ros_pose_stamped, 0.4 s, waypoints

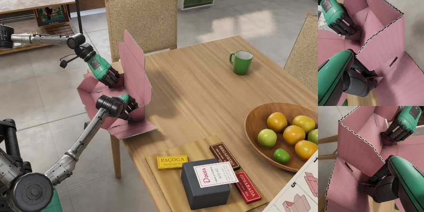R 555 -117 787, 57 -3 -82, 5 100 -1, 0, tips 15 36 124, 21 48 125, 5 50 124, -12 52 121, -27 51 109. L 561 108 785, 57 0 -82, 0 100 0, 0, tips 15 -37 124, 21 -50 125, 4 -51 124, -13 -52 121, -27 -51 109. Base. Camera 254 -929 1591, 35 67 -65, 90 -43 3
right_pose: {position: {x: 0.5549, y: -0.1168, z: 0.7871}, orientation: {x: 0.022, y: 0.955, z: -0.011, w: 0.297}}
right_gripper: {position: 0.0000}
right_thumb: {thumb_x: 0.0146, thumb_y: 0.0361, thumb_z: 0.1242}
right_index: {index_x: 0.0209, index_y: 0.0479, index_z: 0.1248}
right_middle: {middle_x: 0.0046, middle_y: 0.0502, middle_z: 0.1243}
right_ring: {ring_x: -0.0120, ring_y: 0.0520, ring_z: 0.1212}
right_little: {little_x: -0.0273, little_y: 0.0510, little_z: 0.1094}
left_pose: {position: {x: 0.5609, y: 0.1083, z: 0.7853}, orientation: {x: -0.001, y: 0.955, z: 0.000, w: 0.297}}
left_gripper: {position: 0.0000}
left_thumb: {thumb_x: 0.0147, thumb_y: -0.0374, thumb_z: 0.1238}
left_index: {index_x: 0.0205, index_y: -0.0497, index_z: 0.1254}
left_middle: {middle_x: 0.0043, middle_y: -0.0511, middle_z: 0.1243}
left_ring: {ring_x: -0.0126, ring_y: -0.0518, ring_z: 0.1210}
left_little: {little_x: -0.0272, little_y: -0.0511, little_z: 0.1092}
base: {forward: 0.0000, left: 0.0000, turn_left: 0.000}

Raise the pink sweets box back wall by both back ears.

right_pose: {position: {x: 0.5583, y: -0.1207, z: 0.7812}, orientation: {x: 0.029, y: 0.958, z: -0.010, w: 0.286}}
right_thumb: {thumb_x: 0.0217, thumb_y: 0.0562, thumb_z: 0.1173}
right_index: {index_x: 0.0207, index_y: 0.0435, index_z: 0.1233}
right_middle: {middle_x: 0.0046, middle_y: 0.0472, middle_z: 0.1232}
right_ring: {ring_x: -0.0120, ring_y: 0.0511, ring_z: 0.1213}
right_little: {little_x: -0.0279, little_y: 0.0475, little_z: 0.1082}
left_pose: {position: {x: 0.5631, y: 0.1107, z: 0.7813}, orientation: {x: -0.005, y: 0.958, z: 0.000, w: 0.287}}
left_gripper: {position: 0.0039}
left_thumb: {thumb_x: 0.0146, thumb_y: -0.0341, thumb_z: 0.1243}
left_index: {index_x: 0.0198, index_y: -0.0533, index_z: 0.1258}
left_middle: {middle_x: 0.0043, middle_y: -0.0544, middle_z: 0.1245}
left_ring: {ring_x: -0.0127, ring_y: -0.0550, ring_z: 0.1214}
left_little: {little_x: -0.0270, little_y: -0.0532, little_z: 0.1086}
